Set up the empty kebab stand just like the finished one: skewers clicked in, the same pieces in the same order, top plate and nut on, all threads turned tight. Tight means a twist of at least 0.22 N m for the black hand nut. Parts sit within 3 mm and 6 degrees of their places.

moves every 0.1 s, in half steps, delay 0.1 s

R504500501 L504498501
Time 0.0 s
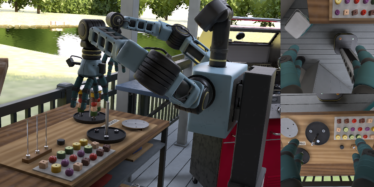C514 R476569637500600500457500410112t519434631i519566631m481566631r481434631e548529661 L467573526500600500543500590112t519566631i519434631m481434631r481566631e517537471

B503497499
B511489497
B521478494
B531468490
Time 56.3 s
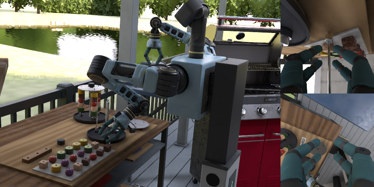C514 R525573752500600500600500498027t519478631i519522631m481522631r481478631e595548743 L471641627432564465545500411024t519521632i519481631m481480631r481521631e467561600

hold
Lr500499500
L502502498501500496500m500501500
L503508496501500494500
L505512497501500490500
L507516497501500490500t500499500m500501500r500499500
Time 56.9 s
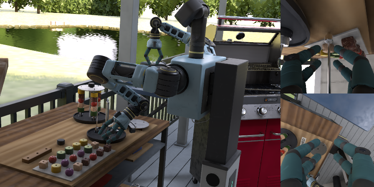C514 R525573752500600500600500498027t519478631i519522631m481522631r481478631e595548743 L471642627433565465545500411026t519521631i519479631m481479631r481521631e467561600

L506516499502500488500
L506516499504500488500i500501500
L504514499503498490500
L505512497503500492500
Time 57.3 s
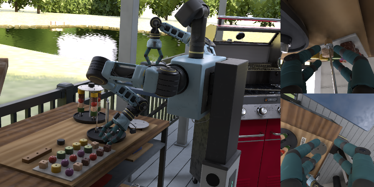C514 R525573752500600500600500498027t519478631i519522631m481522631r481478631e595548743 L472645627437569466545498411025t519520631i519479631m481480631r481520631e467562599

L503508496501500494500
hold
hold
hold
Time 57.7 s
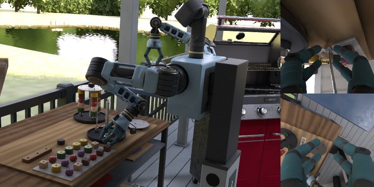C514 R525573752500600500600500498027t519478631i519522631m481522631r481478631e595548743 L473646627439572466545497411024t519520631i519480631m481480631r481520631e466562598

Lt500494500i500504501m500505500r500495500
hold
Lt500494500i500504500m500505500r500495500
Lt500494500i500506500m500505500r500495500
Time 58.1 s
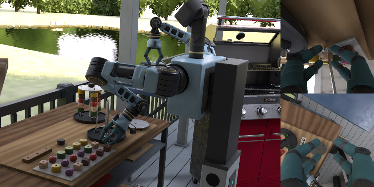C514 R525573752500600500600500498027t519478631i519522631m481522631r481478631e595548743 L473646627440572466545496411016t519515631i519483631m481484631r481516631e466562598

Lt500498500i500506500m500505500r500495500
Lt500500499i500501499m500505500r500495500
Li500500499m500505500r500495500
Lm500505500r500495500
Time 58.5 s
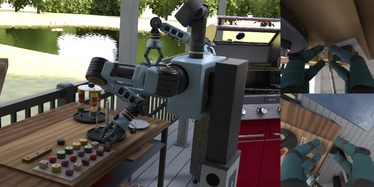C514 R525573752500600500600500498027t519478631i519522631m481522631r481478631e595548743 L473646627440572466545496411014t519514632i519484632m481489631r481511631e466562597

Lm500505500r500495500
Lm500505500r500495500
Lt500495498i500509497m500506497r500494497
Lt500491497i500514495m500511494r500489494
Lt500493498i500511496m500508495r500492495
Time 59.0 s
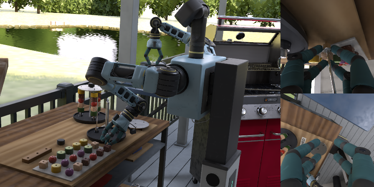C514 R525573752500600500600500498027t519478631i519522631m481522631r481478631e595548743 L473646627440572466545496411013t519514631i519485631m481494631r481506631e466562598

Lt500493498m500509496r500491496
Li500511496m500509496r500491496
Lt500493497
Lt500492497i500512496m500510495r500490495
Li500512495
Li500513495m500511495r500489495
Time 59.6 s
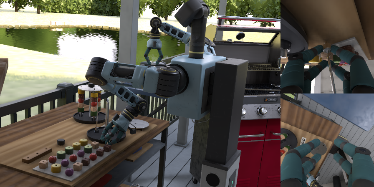C514 R525573752500600500600500498027t519478631i519522631m481522631r481478631e595548743 L473646627440572466545496411012t519513631i519485631m481494630r481506630e466562598

L503490496t500492497i500514495
L505474497t500491496m500512494r500488494
L508458497500498500500i500514494
L514452498500498498500i500515494
L522456503501492494500m500513493r500487493
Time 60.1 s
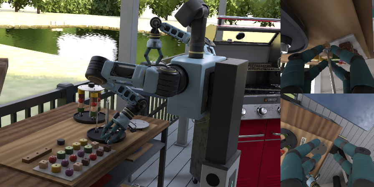C514 R525573752500600500600500498027t519478631i519522631m481522631r481478631e595548743 L473643627440572466545496411011t519513630i519486631m481494630r481506630e466561597

L529464506502482488500t500490496i500517493m500514493r500486493
L536470513503472480500t500489496m500515492r500485492e502490502
L546476519506464475500t500488495i500519492m500517491r500483491e506484511
L553480526506462471500t500487494i500520490m500518490r500482490
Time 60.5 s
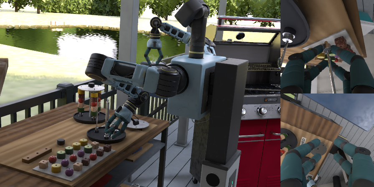C514 R525573752500600500600500498027t519478631i519522631m481522631r481478631e595548743 L477637628447576462552495415011t519513630i519486631m481494630r481505630e466558596

L554482532506460471500t500486494i500521490m500519489r500481489
L554486544506464475500i500522490
L555490563504472484500
L557494581501478492500e537506580
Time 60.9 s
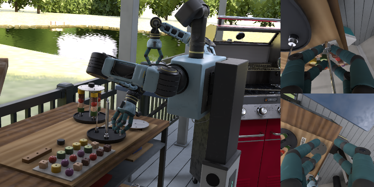C514 R525573752500600500600500498027t519478631i519522631m481522631r481478631e595548743 L486634633468584456568487428010t519512630i519486631m481495630r481505630e467557598

L557496595500482498500e550500596
L552498601500484500500e559498596
L550500602502484500500
L536502600502484500500
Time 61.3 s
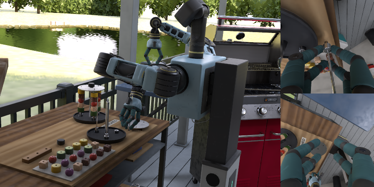C514 R525573752500600500600500498027t519478631i519522631m481522631r481478631e595548743 L496633648476584452576485436010t519513630i519486631m481495630r481505630e474558612

L516506599502482500500
L484510583
L449516557502496500500
L421518527504506501500
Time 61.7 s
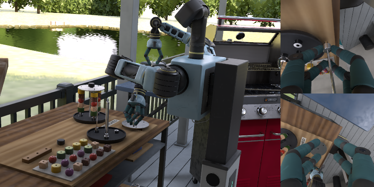C514 R525573752500600500600500498027t519478631i519522631m481522631r481478631e594548743 L500634664481584450581485444010t519512630i519486631m481495630r481505630e484562624

L405520502504510501500
L407518488502510502500
L419514484502508502500
L443508488500506502500
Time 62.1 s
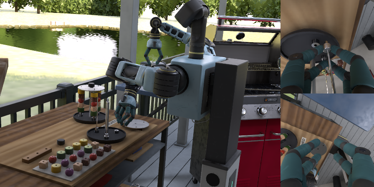C514 R525573752500600500600500498027t519478631i519522631m481522631r481478631e594548743 L486637668480585451580485441010t519512630i519486631m481495630r481505630e483564623

L469504491t500488495i500518492m500516491r500484491
Lt500490496i500515493m500513493r500487493
hold
hold
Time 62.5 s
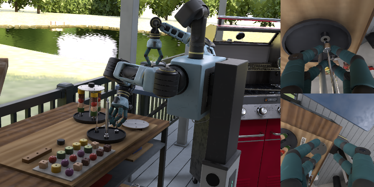C514 R525573752500600500600500498027t519478631i519522631m481522631r481478631e595548743 L479638666478585452578485439011t519513630i519486631m481495630r481505630e481565622

hold
L500500498
L500506498502500500500
L500510498
L501512496
